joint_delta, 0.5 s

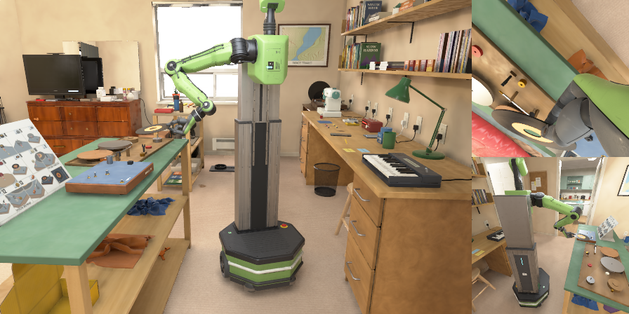R joints -61 66 129 -104 -31, 88 -533 178, -15 -99 6, 1 -6 -100, 0, tips 16 40 124, 17 53 125, 6 45 62, -10 43 56. Torso joints 800. Base. Camera 1745 -599 475, -93 23 -27, 24 97 0

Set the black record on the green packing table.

R496501500501503500t502511496i501493497m500499501r500500500 B469497605
